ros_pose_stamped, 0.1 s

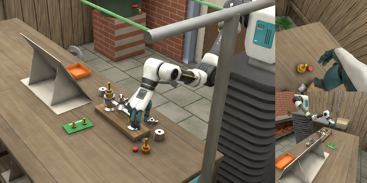R 632 -172 123, 0 0 -100, 98 19 0, 42, tips 15 20 124, 23 78 125, 6 77 125, -10 40 65, -21 39 59. Base. Camera 1471 617 949, -62 -60 -51, -71 71 2
pose: {position: {x: 0.6323, y: -0.1716, z: 0.1225}, orientation: {x: 0.637, y: 0.770, z: -0.002, w: 0.002}}
gripper: {position: 0.0421}
thumb: {thumb_x: 0.0154, thumb_y: 0.0204, thumb_z: 0.1240}
index: {index_x: 0.0232, index_y: 0.0776, index_z: 0.1254}
middle: {middle_x: 0.0061, middle_y: 0.0773, middle_z: 0.1248}
ring: {ring_x: -0.0102, ring_y: 0.0404, ring_z: 0.0653}
little: {little_x: -0.0213, little_y: 0.0391, little_z: 0.0589}
base: {forward: 0.0000, left: 0.0000, turn_left: 0.000}

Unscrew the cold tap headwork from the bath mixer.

pose: {position: {x: 0.6207, y: -0.2200, z: 0.1513}, orientation: {x: 0.690, y: 0.723, z: -0.001, w: 0.001}}
gripper: {position: 0.0470}
thumb: {thumb_x: 0.0154, thumb_y: 0.0144, thumb_z: 0.1240}
index: {index_x: 0.0233, index_y: 0.0787, index_z: 0.1254}
middle: {middle_x: 0.0061, middle_y: 0.0789, middle_z: 0.1247}
ring: {ring_x: -0.0102, ring_y: 0.0405, ring_z: 0.0659}
little: {little_x: -0.0215, little_y: 0.0393, little_z: 0.0590}
base: {forward: 0.0001, left: -0.0001, turn_left: 0.000}
